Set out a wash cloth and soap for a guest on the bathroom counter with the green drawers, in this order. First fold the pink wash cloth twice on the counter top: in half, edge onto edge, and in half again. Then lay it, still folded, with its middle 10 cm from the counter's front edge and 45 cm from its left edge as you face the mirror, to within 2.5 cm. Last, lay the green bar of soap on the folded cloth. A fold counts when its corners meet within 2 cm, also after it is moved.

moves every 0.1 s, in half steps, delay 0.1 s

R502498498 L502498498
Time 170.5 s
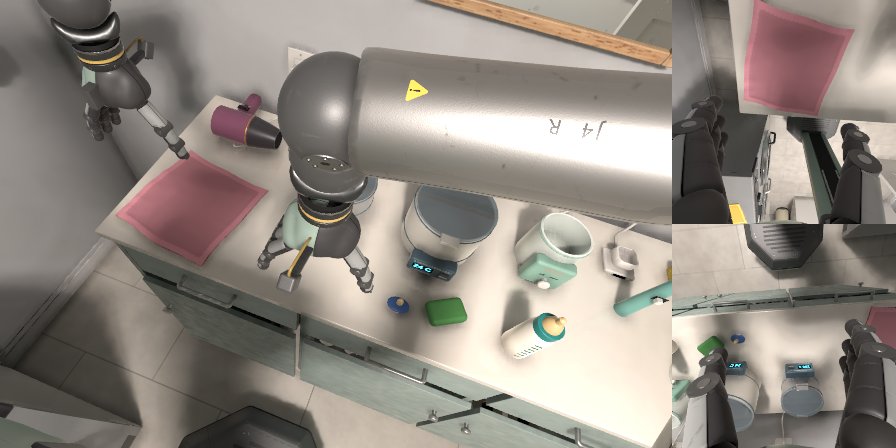C557 R503613307499600500406500533126t500425645i523574647m500574647r477574647e565519270 L426615365501600500594499467126t500576645i523426647m500426647r477426647e375523313

Li500498499r500498499
Li500490495r500490495
Li500486493r500486493
Li500480489r500480489
Li500485491r500485491
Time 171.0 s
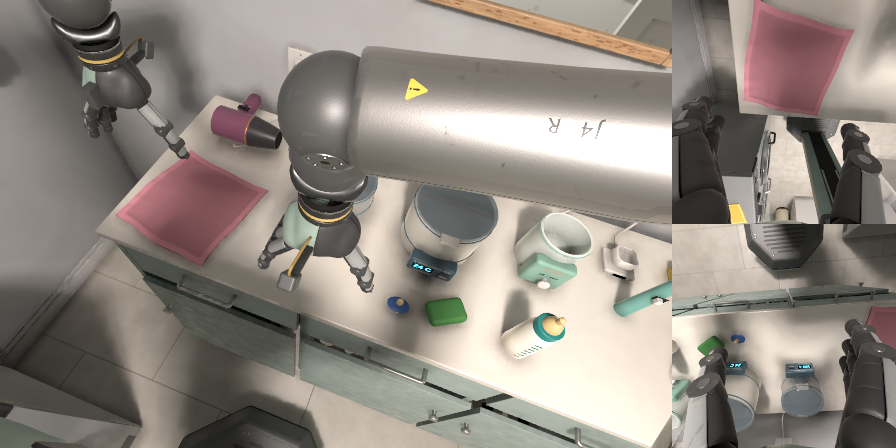C557 R503613307500600500406500533126t500425645i523574647m500574647r477574647e565519270 L426615365501600500594499467126t500576645i523413640m500426647r477413640e375523314

Li500487491r500487491
Li500490492r500490492
hold
hold
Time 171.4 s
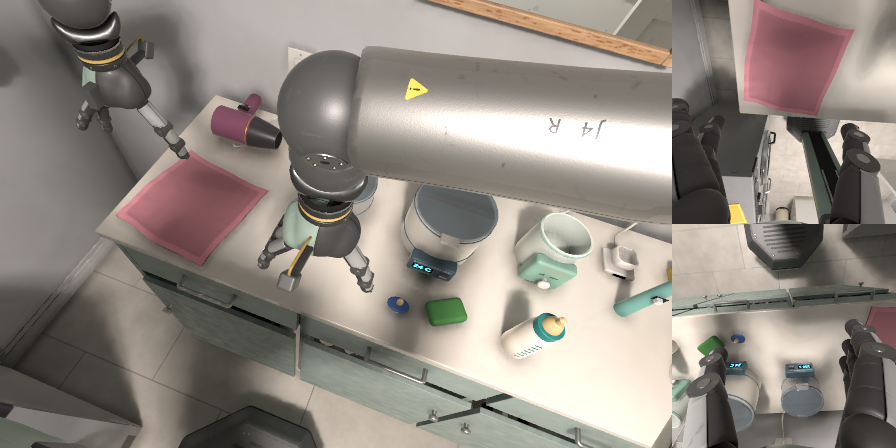C557 R503613307500600500406500533126t500425645i523574647m500574647r477574647e565519270 L426615365501600500594499467126t500576645i523398630m500426647r477398630e375523314

Ri500503499r500503499 Li500499499r500499499
Ri500511495r500511495
Ri500517491r500517491
Ri500521487r500521487
Ri500517489r500517489
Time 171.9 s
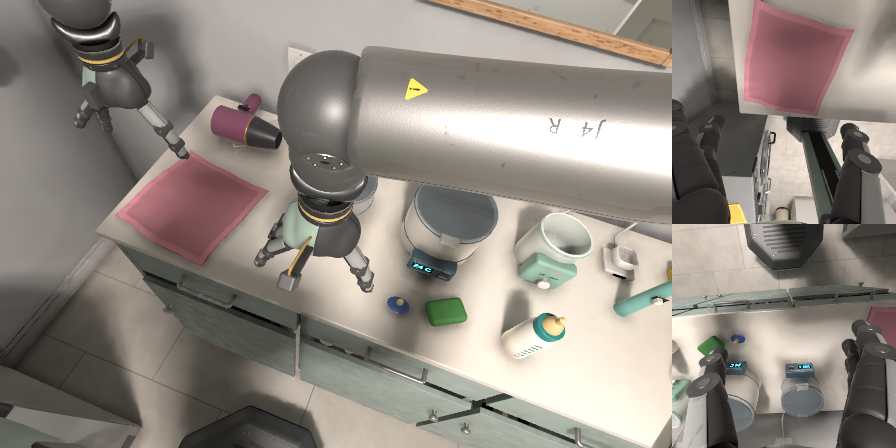C557 R503613307500600500406500533126t500425645i523585641m500574647r477585641e565519270 L426615365501600500594499467126t500576645i523398629m500426647r477398629e375523314

Ri500512492r500512492
Ri500507494r500507494
Ri500504496r500504496
hold
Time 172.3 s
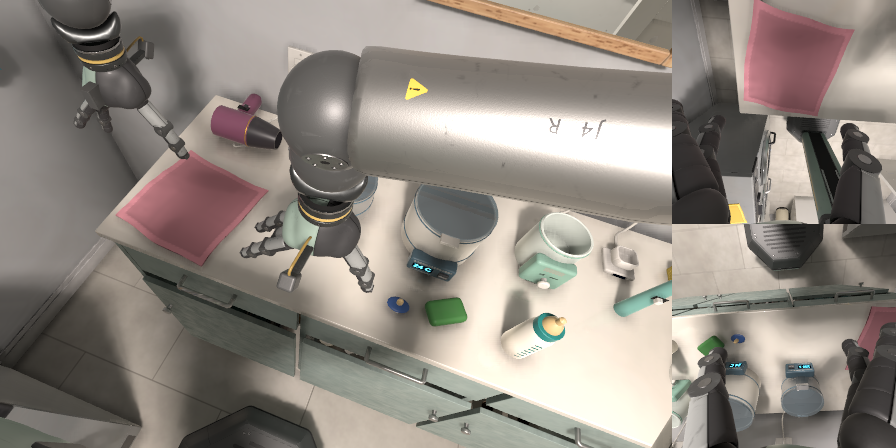C557 R503613307500600500406500533126t500424645i523600631m500574647r477600631e565519270 L426615365501600500594499467126t500576645i523398629m500426647r477398629e375523314

hold
L498496498
L492494499502496500500
L484490502502494500500
